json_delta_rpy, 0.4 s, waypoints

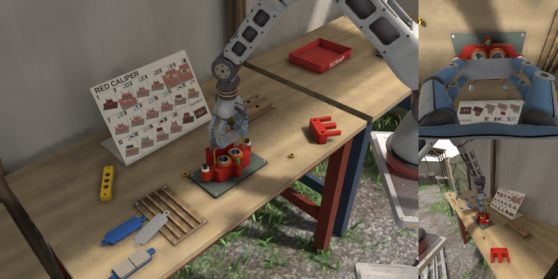R 722 -145 981, 0 0 -100, 66 75 0, 84, tips 19 -51 147, 18 49 147, -18 50 147, -18 -53 147. Base. Camera 626 873 1752, 12 -78 -61, -99 -12 -5

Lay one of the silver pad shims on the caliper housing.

{"arm": {"position": {"x": 1.9, "y": 0.2, "z": -13.4}, "rotation": {"roll": 0.0, "pitch": 0.0, "yaw": -1.0}, "grip": 0.55, "thumb": {"thumb_x": -0.1, "thumb_y": 21.9, "thumb_z": -1.9}, "index": {"index_x": 0.0, "index_y": -37.6, "index_z": -6.1}, "middle": {"middle_x": 0.0, "middle_y": -37.6, "middle_z": -6.1}, "ring": {"ring_x": 0.0, "ring_y": 40.1, "ring_z": -6.0}}}
